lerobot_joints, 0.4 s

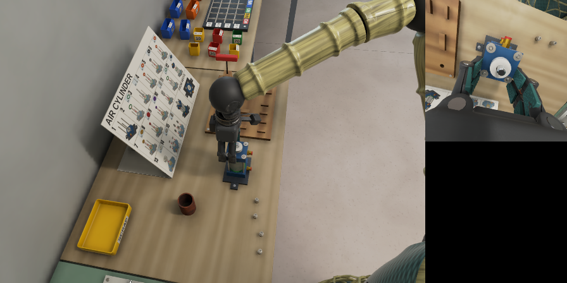R joints 145 35 44 109 -51 -72 30, 668 -168 125, 0 0 -100, -33 94 0, 60. Torso joints 453. Base. Camera 403 276 921, 33 -46 -83, -86 -51 -7
{"j1.pos": 144.5, "j2.pos": 35.5, "j3.pos": 43.8, "j4.pos": 109.4, "j5.pos": -51.2, "j6.pos": -72.2, "j7.pos": 30.0, "grip.pos": 53, "t1.pos": 452.7, "forward.pos": 0.0, "left.pos": 0.0, "turn_left.pos": 0.0}

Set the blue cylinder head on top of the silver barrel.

{"j1.pos": 144.4, "j2.pos": 35.4, "j3.pos": 43.6, "j4.pos": 109.7, "j5.pos": -51.5, "j6.pos": -71.8, "j7.pos": 30.2, "grip.pos": 45, "t1.pos": 452.7, "forward.pos": 0.1, "left.pos": 0.0, "turn_left.pos": 0.0}
